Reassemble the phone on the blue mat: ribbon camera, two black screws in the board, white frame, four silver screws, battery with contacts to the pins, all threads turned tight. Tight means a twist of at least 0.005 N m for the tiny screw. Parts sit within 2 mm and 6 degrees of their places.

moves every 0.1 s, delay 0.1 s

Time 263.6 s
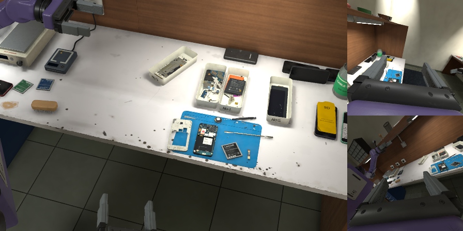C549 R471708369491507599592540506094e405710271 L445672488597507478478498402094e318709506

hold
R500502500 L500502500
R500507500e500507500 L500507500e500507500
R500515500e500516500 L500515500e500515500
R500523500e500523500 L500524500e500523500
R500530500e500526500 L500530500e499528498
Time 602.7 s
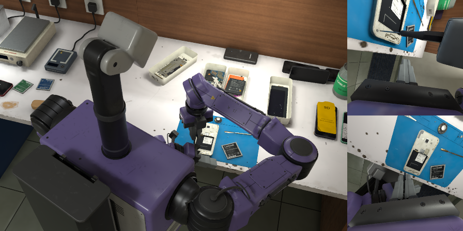C549 R515769464500600500591500542007e575719406 L532784447588547507547412495000e403778461

R500500500500430500500
R500500501500430500500e500484500
R500499501500430500500
R500500501500430500500
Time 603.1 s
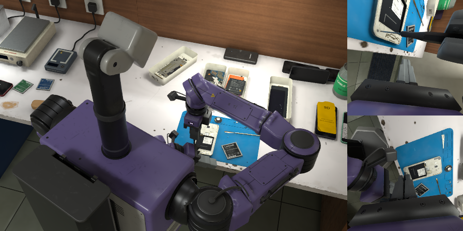C549 R515769465500600500528500596007e576712407 L531784447588547507547412495000e403778461

R500500501500430500500
R500500501500430500500e498487501
R500500501500430500500
R499501500500434500500
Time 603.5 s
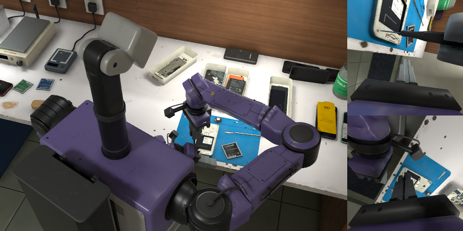C549 R515769465500600500446500584007e575706407 L531784447588547507547412495000e403778461

R500502500500453500500
R500503500500480500500
R500503500499518500500
R500502500500547500500
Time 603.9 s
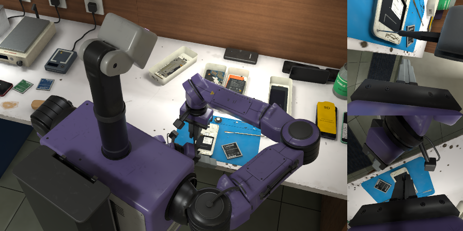C549 R515770465500600500413500549007e575703407 L531784447588547507547412495000e403778461

R500501499500566500500e503517499
R500501499500571500500
R500501499500573501500
R500501499500573500500
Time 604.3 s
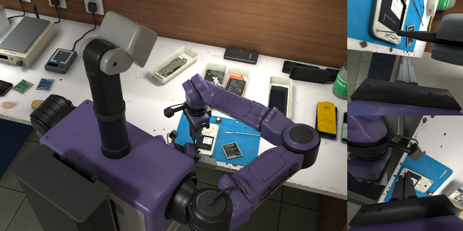C549 R515770465500600500470500595007e575708407 L532784447588547507547412494000e403778461

R500501499500573500500
R500501499500573500500e501521498
R499501499500573500500
R499501499500573500500
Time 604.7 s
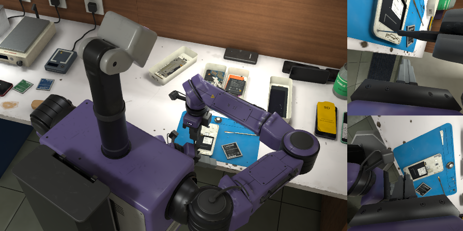C549 R515771465500600500555500583007e575713407 L531784447588547507547412495000e403777461

R499501499500573500500
R499501499500573500500
R499501500500573500500e497524499
R499501500500573500500
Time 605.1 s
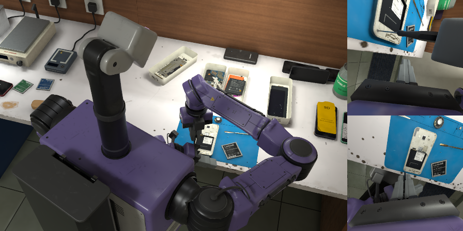C549 R515771464500600500600500510007e575720406 L531784447588547507547412495000e403778461

R499501500500573500500
R499502500500573500500
R499502501500573500500
R499502501500573500500
